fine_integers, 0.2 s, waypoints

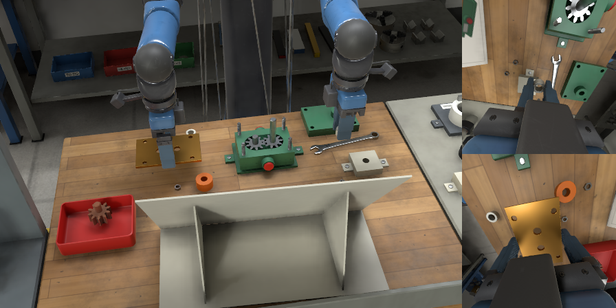R 529 -201 65, 0 -1 -100, 100 9 0, 88. L 529 182 97, 1 0 -100, -99 -11 -1, 23. Base. Camera 1353 -45 839, -72 -1 -70, 2 100 -4
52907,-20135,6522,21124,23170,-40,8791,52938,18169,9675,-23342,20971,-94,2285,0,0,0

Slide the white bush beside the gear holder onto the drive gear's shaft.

52285,-15358,8833,21123,23179,16,7786,52477,18775,10631,-23370,20992,2,20,-10,17,0
